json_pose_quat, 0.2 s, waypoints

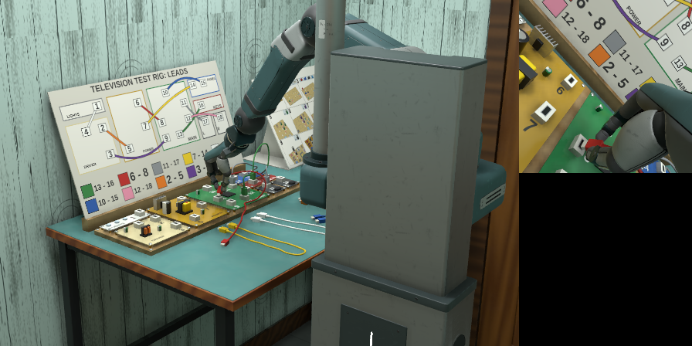R 197 680 60, 13 2 -99, 5 100 3, 3, tips 17 34 124, 16 58 126, 7 44 64. Base. Camera -1162 -565 698, 74 60 -31, 63 -77 0
{"arm": {"position": [0.197, 0.680, 0.060], "rotation": [0.065, 0.023, 0.998, 0.011], "gripper": 0.003, "thumb": [0.017, 0.034, 0.124], "index": [0.016, 0.058, 0.126], "middle": [0.007, 0.044, 0.064]}, "base": [0.000, 0.000, 0.000]}

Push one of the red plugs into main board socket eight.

{"arm": {"position": [0.198, 0.682, 0.057], "rotation": [0.064, 0.023, 0.998, 0.013], "gripper": 0.001, "thumb": [0.017, 0.040, 0.122], "index": [0.017, 0.052, 0.124], "middle": [0.007, 0.044, 0.065]}}
